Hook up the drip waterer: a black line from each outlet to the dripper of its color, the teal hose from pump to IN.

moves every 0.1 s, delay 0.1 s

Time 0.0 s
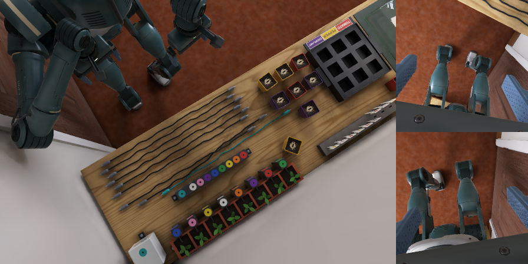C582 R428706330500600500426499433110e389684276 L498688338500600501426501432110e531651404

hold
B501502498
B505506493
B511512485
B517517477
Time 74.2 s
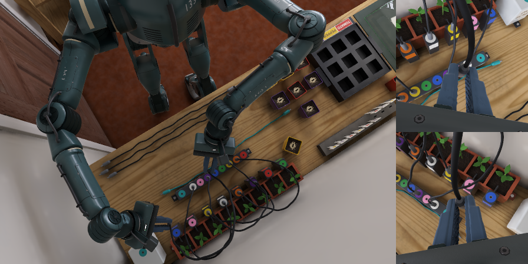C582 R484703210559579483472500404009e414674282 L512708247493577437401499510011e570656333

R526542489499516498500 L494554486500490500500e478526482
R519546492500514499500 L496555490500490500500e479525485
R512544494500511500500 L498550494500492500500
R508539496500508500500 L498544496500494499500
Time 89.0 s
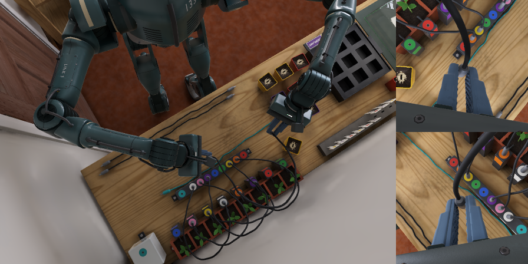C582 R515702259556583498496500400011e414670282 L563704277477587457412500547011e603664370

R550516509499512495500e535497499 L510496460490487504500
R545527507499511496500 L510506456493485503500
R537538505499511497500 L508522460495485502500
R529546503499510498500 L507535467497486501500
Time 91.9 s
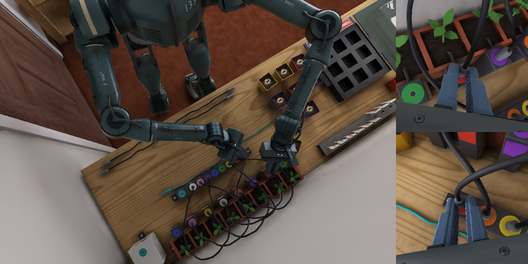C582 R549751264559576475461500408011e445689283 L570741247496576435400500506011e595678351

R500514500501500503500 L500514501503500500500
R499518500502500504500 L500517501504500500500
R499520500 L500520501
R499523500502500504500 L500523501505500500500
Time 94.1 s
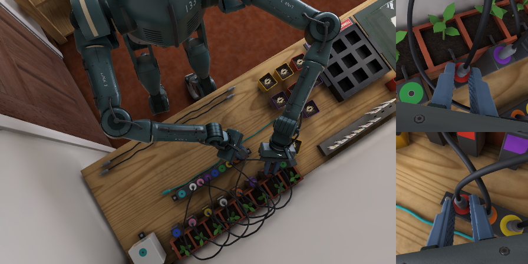C582 R549753264559576475460500408022e445691284 L570744247496576435400500506022e595679351

R499497500 L500498502
R492488503e492488497 L500490508e504490507
R484477506 L501478516
R474466508 L501466525
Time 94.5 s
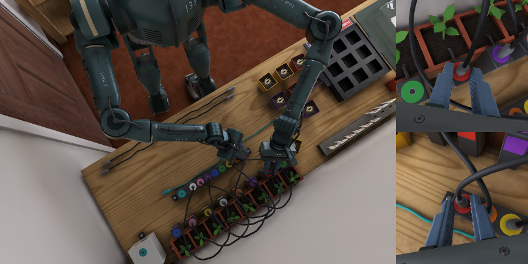C582 R548751265559577475460500408022e443689283 L570742248496577436400500506022e596677352

R468461509 L500461531
R463459509501499502500 L498459534503502500500
R460462508502497505500e464471500 L497461535507505500500
R459467505503494510500e469470503 L496468531511507499500
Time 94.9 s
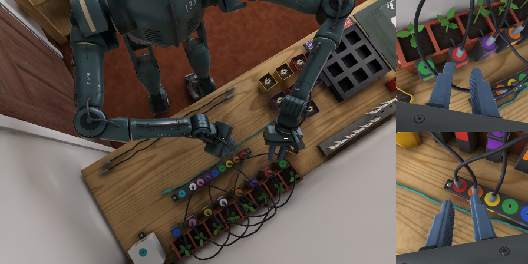C582 R535735268559577475461500408022e429679281 L570726261496577437400500507022e602670364

R458472503505491514500 L496474527515509498500e498482506
R457477501506490516500 L494480525516511497500
R456481499506490516508 L492481525516511497508
R456486497505490517500 L490485526516510496500
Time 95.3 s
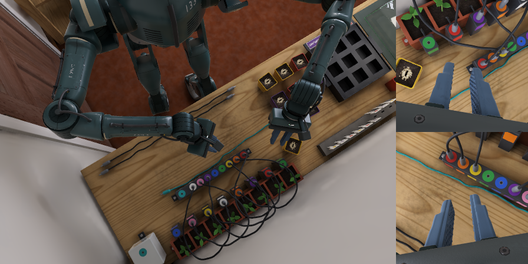C582 R517722269547587485471499404022e417668282 L569713273491588453402500519022e602663368

R455489495504489517500 L489488527516510495500
R455494493504489517500 L487493527516510495500
R454497491503490518500e491491504 L486497527516510494500e491487492
R455500491502490518500e492491504 L485502528515510494500e491488491
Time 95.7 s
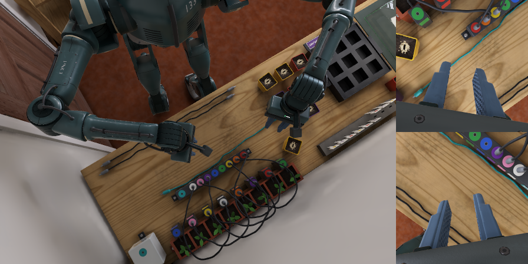C582 R498717267526597496486500401030e411665284 L564708284492597476406500533030e600658366

R454501490501490517500e492494503 L484504528515510493500
R454503490501490517500e492496503 L484508527515510493500
R455505490500490517500e492497503 L485511525514510492500
R455506490499490517500e492498503 L485514525514510492500
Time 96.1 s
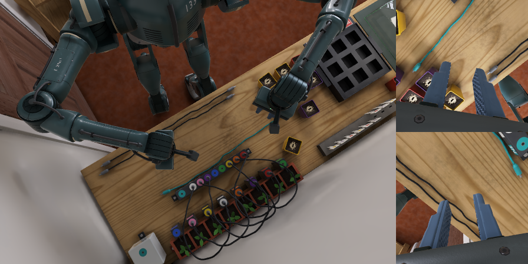C582 R479717263501600500501500400030e407662285 L557709296500600499412500547030e596654362

R456507491498490517500e491498503 L485516524514510491500
R456509491498490517500e491499503 L486519523513509491500
R456511491497490517500e490500503 L488520521513509491500
R457513491497491517500e489502503 L488522520513510490500
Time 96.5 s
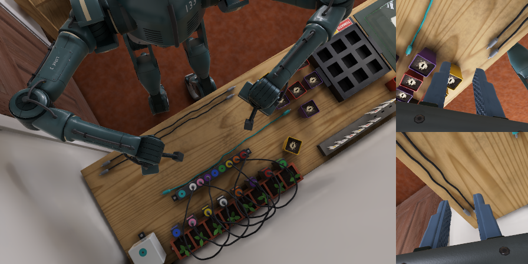C582 R459721259477597496516500401030e402661287 L551716306514597518419501559030e591653355

R457514490496491517500e489503503 L488524519512510489500
R458516490495490516500e487504504 L489524518511510489500
R458518491495490516500e486505504 L490525518511510489500
R459519492494490516500 L490526516511509489500
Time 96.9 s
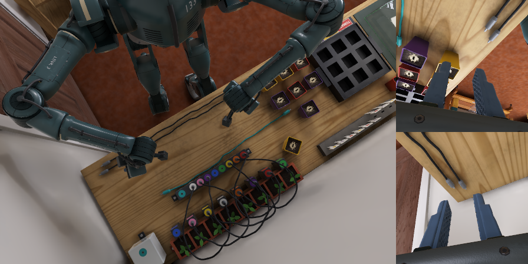C582 R441727255455588485530500405030e397663288 L546726315533589532429501571030e583654345

R460522491494490516500 L491528515511509488500
R462526491493490515500 L492529514510510488500
R463530492493490514500 L492530513509510488500
R469532494494493511500 L493532511507508489500
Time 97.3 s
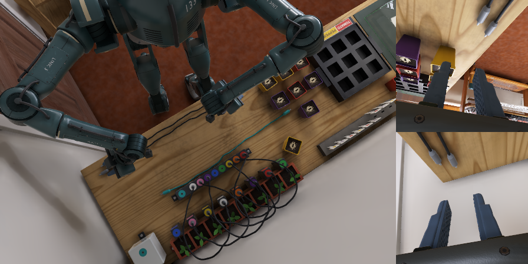C582 R424736251439574470544500410030e392667290 L542737321552576539440500580030e572660333

R477533495496495507500 L495533509506506491500
R487529497498497504500e498519498 L497528505504503495500
R494521499e500517498 L499521502
R498512500 L499512501
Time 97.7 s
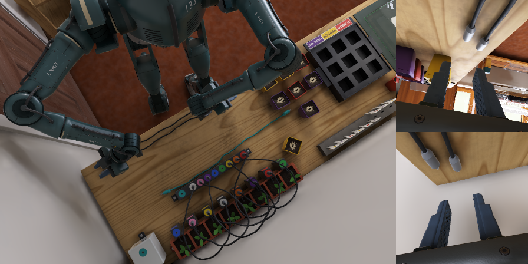C582 R413750249434564460552500414030e389674289 L540750325565564540448500585030e562671325

hold
R501500500 L500500500
L500499500500501500500
R501501500500500500489 L500501500500501500489
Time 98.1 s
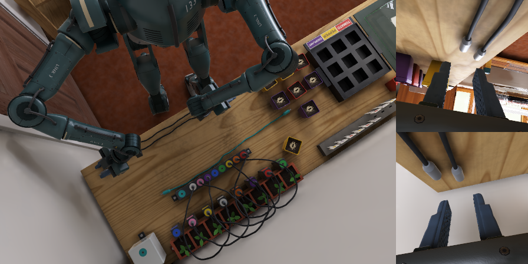C582 R413753249434564460552500414030e389676289 L540753325565564540448500585030e561673325

R501507499500500499500 L501507499
R502514498 L502513498e497506498
R503517498e503513498 L501516497e495507497
R502517499e500517499 L500515498
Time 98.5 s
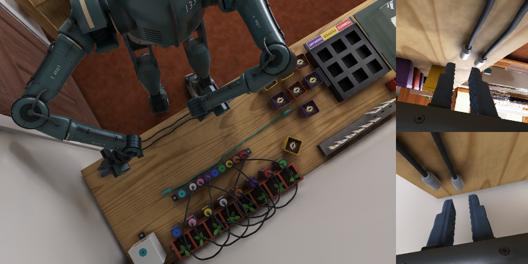C582 R413756248434564460552500414019e390678289 L540757325566564540448500586019e560674324

R500514500 L500513499
R500510500 L500510500
R500506500 L500506500
R500504500 L500504500
